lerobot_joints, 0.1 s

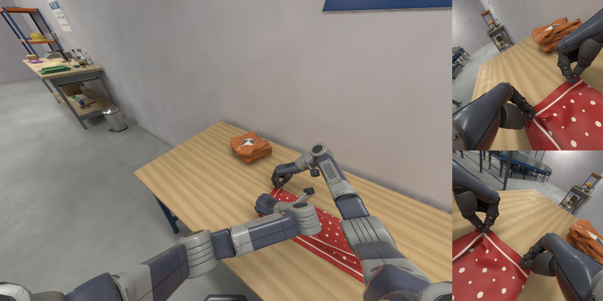R joints 36 57 -46 45 78 -92 -70, 556 -252 870, -20 11 -97, 35 94 4, 0, tips 14 44 125, 23 47 125, 6 54 127, -10 41 56, -22 41 51. L joints -42 48 -40 59 -13 -105 115, 443 -174 869, 19 -13 -97, -73 -69 -5, 0, tips 13 -42 124, 23 -44 123, 5 -51 125, -10 -41 57, -22 -41 51. Torso joints 594. Base. Head 0 40. Camera 119 -2 1465, 76 0 -65, 0 -100 0
{"right_j1.pos": 36.1, "right_j2.pos": 57.3, "right_j3.pos": -45.6, "right_j4.pos": 45.0, "right_j5.pos": 77.7, "right_j6.pos": -92.3, "right_j7.pos": -70.0, "right_grip.pos": 0, "right_thumb_x.pos": 14.0, "right_thumb_y.pos": 44.0, "right_thumb_z.pos": 125.2, "right_index_x.pos": 22.6, "right_index_y.pos": 47.1, "right_index_z.pos": 124.6, "right_middle_x.pos": 6.1, "right_middle_y.pos": 54.0, "right_middle_z.pos": 127.4, "right_ring_x.pos": -10.2, "right_ring_y.pos": 41.5, "right_ring_z.pos": 56.0, "right_little_x.pos": -21.7, "right_little_y.pos": 41.3, "right_little_z.pos": 50.7, "left_j1.pos": -42.1, "left_j2.pos": 48.3, "left_j3.pos": -40.4, "left_j4.pos": 58.7, "left_j5.pos": -12.6, "left_j6.pos": -105.0, "left_j7.pos": 114.7, "left_grip.pos": 0, "left_thumb_x.pos": 12.8, "left_thumb_y.pos": -41.6, "left_thumb_z.pos": 124.1, "left_index_x.pos": 22.5, "left_index_y.pos": -44.2, "left_index_z.pos": 123.5, "left_middle_x.pos": 4.8, "left_middle_y.pos": -51.3, "left_middle_z.pos": 125.3, "left_ring_x.pos": -9.5, "left_ring_y.pos": -41.1, "left_ring_z.pos": 56.5, "left_little_x.pos": -21.5, "left_little_y.pos": -40.7, "left_little_z.pos": 51.1, "t1.pos": 594.0, "forward.pos": 0.0, "left.pos": 0.0, "turn_left.pos": 0.0, "pan.pos": -0.1, "tilt.pos": 40.1}

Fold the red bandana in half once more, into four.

{"right_j1.pos": 37.5, "right_j2.pos": 57.9, "right_j3.pos": -44.0, "right_j4.pos": 46.5, "right_j5.pos": 79.1, "right_j6.pos": -94.7, "right_j7.pos": -69.4, "right_grip.pos": 0, "right_thumb_x.pos": 17.2, "right_thumb_y.pos": 67.5, "right_thumb_z.pos": 116.0, "right_index_x.pos": 20.7, "right_index_y.pos": 38.4, "right_index_z.pos": 121.4, "right_middle_x.pos": 5.3, "right_middle_y.pos": 39.2, "right_middle_z.pos": 120.3, "right_ring_x.pos": -10.2, "right_ring_y.pos": 43.5, "right_ring_z.pos": 55.1, "right_little_x.pos": -21.3, "right_little_y.pos": 41.4, "right_little_z.pos": 50.3, "left_j1.pos": -43.0, "left_j2.pos": 49.9, "left_j3.pos": -41.1, "left_j4.pos": 59.7, "left_j5.pos": -13.4, "left_j6.pos": -107.2, "left_j7.pos": 113.1, "left_grip.pos": 0, "left_thumb_x.pos": 17.3, "left_thumb_y.pos": -61.6, "left_thumb_z.pos": 116.1, "left_index_x.pos": 20.1, "left_index_y.pos": -38.1, "left_index_z.pos": 120.5, "left_middle_x.pos": 5.7, "left_middle_y.pos": -41.1, "left_middle_z.pos": 120.0, "left_ring_x.pos": -10.5, "left_ring_y.pos": -42.1, "left_ring_z.pos": 55.6, "left_little_x.pos": -21.5, "left_little_y.pos": -41.7, "left_little_z.pos": 50.1, "t1.pos": 594.1, "forward.pos": 0.0, "left.pos": 0.1, "turn_left.pos": 0.0, "pan.pos": -0.1, "tilt.pos": 40.2}
